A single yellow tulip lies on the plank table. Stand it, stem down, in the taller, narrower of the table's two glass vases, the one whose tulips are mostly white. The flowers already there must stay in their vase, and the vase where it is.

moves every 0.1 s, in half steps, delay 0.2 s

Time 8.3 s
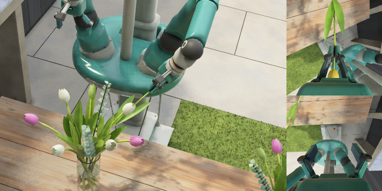C545 R463749580500600500404500530096e453726641 L537789557453588507431459559005e582725622

L510444493518472502500
L510442493521470502500
L509442492522470504500
L509442492521470505500
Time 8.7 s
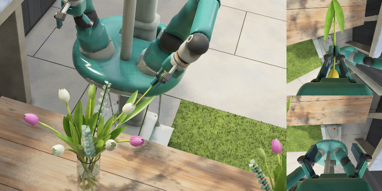C545 R463749580500600500404500530096e453726641 L539779556451587509423452541005e582725621

L509442492519470507500
L506442492521470508500
L505444490519470509500
L505446488519470509500
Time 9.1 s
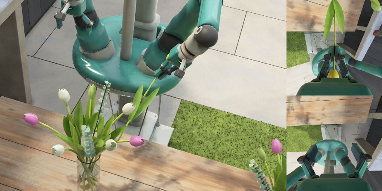C545 R463749580500600500404500530096e453726641 L541767554445583511418444513005e581726619

L505444488519470509500
L505446488519470512500
L505446488518470514500
L504446486518472514500
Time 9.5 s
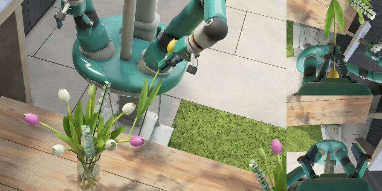C545 R463749580500600500404500530096e453726641 L542755551438578510422439486005e581727615

L501446486518472514500
L499448484518470514500
L500448482516470515500
L500448482515472516500
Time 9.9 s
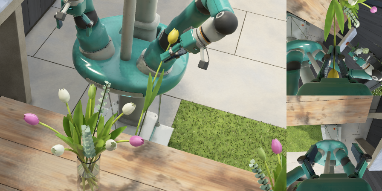C545 R463748580500600500404500530096e453726641 L543745549430571506432436464005e581729612

L498448480516472518500
L495448480516470518500
L494448478516470518500
L494448478513472518500
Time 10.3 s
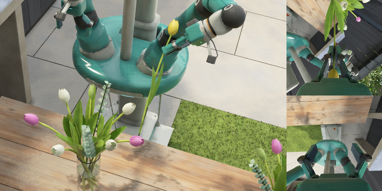C545 R463749580500600500404500530096e453726641 L542732544421561497453436440005e581730609

L493450474512472519500
L490452474513472520500
L487452474513472520500
L484452471512470522500
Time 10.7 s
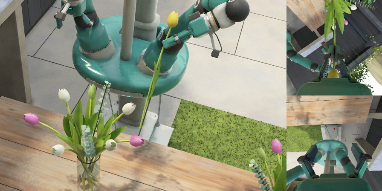C545 R463749580500600500404500530096e453726641 L541721539415551485477439425005e580731606

L480454469512470522500
L476458468512472522500
L472462463510472520500
L464468463513472520500
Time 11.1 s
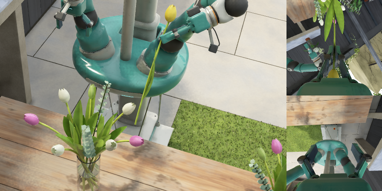C545 R463749580500600500404500530096e453726641 L537712532413540470504445416005e579731607

L454476461515472519500
L440490460519474518500
L427506461522478515500
L421526469525486510500
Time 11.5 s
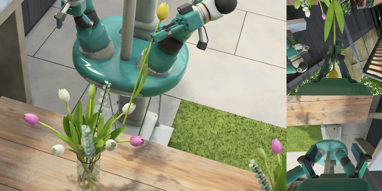C545 R463749580500600500404500530096e453726641 L529705524416531456529457415005e576730607

L422540479527494503500
L427552491528500499500
L434556495524504494500
L444560497516504488500
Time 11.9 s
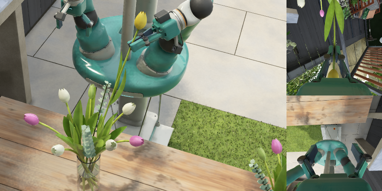C545 R463749580500600500404500530096e453726641 L512711517419534453541476412005e568730604

L452562495508500485500
L456564494504498483500
L459562494502498482500
L461560492502496482500
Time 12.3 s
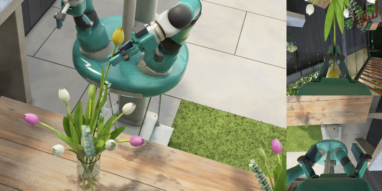C545 R463749580500600500404500530096e453726641 L500723516420545459539485409005e562732600

L464558493502496485500
L469558490505498488500
L477558483506500489500
L480556478509500492500
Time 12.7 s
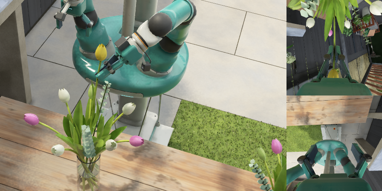C545 R463749580500600500404500530096e453726641 L490739514429557458539482410005e558733599

L484556477510500493500
L486554478509500495500
L487552480509500495500
L487550480509500495500
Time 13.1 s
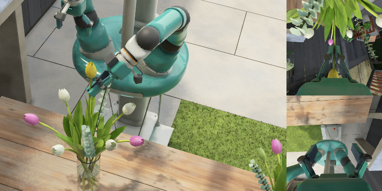C545 R463749580500600500404500530096e453726641 L485752509433564462537485408005e552738593

L487550480509500495500
L487546480509500495500
L490544482507500496500
L495542491
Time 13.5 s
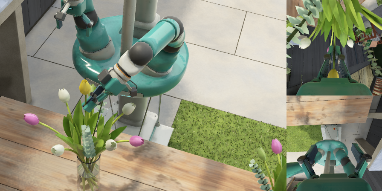C545 R463749580500600500404500530096e453726641 L483763505435569466537489408005e547745587

L501538499501500499500
L504528502
L503520503
L501508501
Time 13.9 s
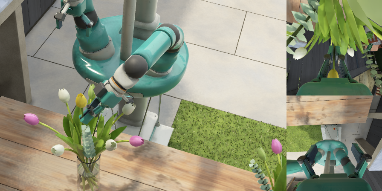C545 R463749580500600500404500530096e453726641 L481774501437572470536493407005e545749583

hold
hold
hold
L500498503500500500526
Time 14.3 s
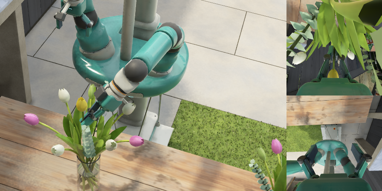C545 R463749580500600500404500530096e453726641 L481777501437572470536493407005e547748584

hold
hold
hold
hold
hold
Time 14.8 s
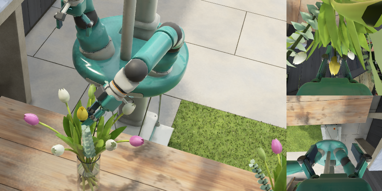C545 R463749580500600500404500530096e453726641 L481777502437572470536493407020e547748584

L503494503
L517478509
L532458517
L546442524
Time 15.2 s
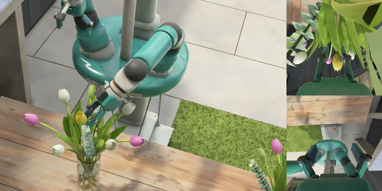C545 R463749580500600500404500530096e453726641 L482777502437572470536493407032e547747584

L555432528500500500503
L558428531
L557428530500500500533
L555428528
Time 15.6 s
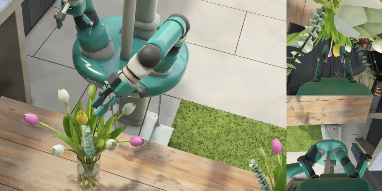C545 R463749580500600500404500530096e453726641 L491766506437572469537492407032e553741589

L552430528500500500540
L544440525501500499540
L534452520501500499531
L519474509
